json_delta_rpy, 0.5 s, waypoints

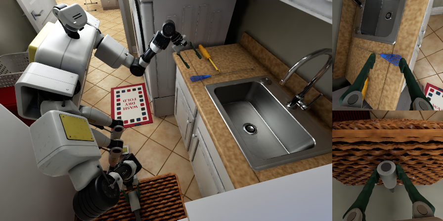R 262 -531 642, 2 -37 -93, 97 22 -7, 49. L 734 87 1111, 60 -22 -77, -80 -15 -58, 76. Camera 437 -764 1686, 9 63 -77, 99 -15 -1

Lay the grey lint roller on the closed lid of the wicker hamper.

{"right": {"position": {"x": 0.0, "y": -0.1, "z": -18.5}, "rotation": {"roll": -0.4, "pitch": -0.3, "yaw": 0.0}, "grip": 0.31}, "left": {"position": {"x": -0.1, "y": 0.3, "z": 0.1}}}
